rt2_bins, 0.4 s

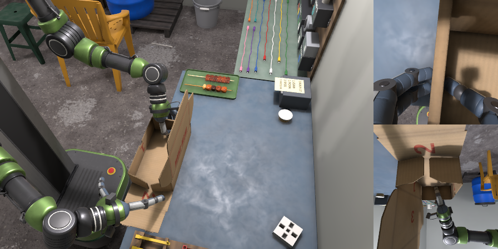R 527 -206 900, 9 83 -55, -100 7 -6, 126, tips 0 -99 130, 12 98 132, -12 98 132. L 560 108 799, 26 3 -97, -2 -100 -4, 11, tips 0 17 141, 12 -11 145, -12 -11 144. Base. Camera 798 -524 1684, -16 59 -79, 97 22 -4

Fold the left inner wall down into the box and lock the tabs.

0 128 128 128 128 128 128 0 128 128 128 128 128 128 128 128 128 128 128 128 128 128 128 172 128 141 132 128 117 130 128 118 130 128 128 128
